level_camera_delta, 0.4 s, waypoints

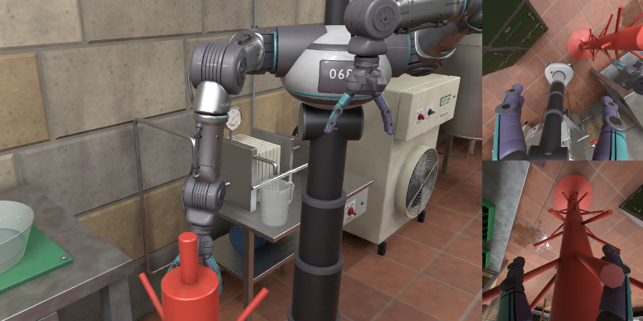R -87 503 662, -14 96 -25, 99 11 -11, 83, tips 0 -50 96, 8 49 97, -8 49 97. L 194 206 677, 0 100 0, -100 0 -1, 83, tips 0 50 96, 8 -49 97, -8 -49 97. Camera 1470, 0 36 93, 100 0 0

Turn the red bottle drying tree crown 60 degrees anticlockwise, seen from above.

R451499507i500500500 L500500500
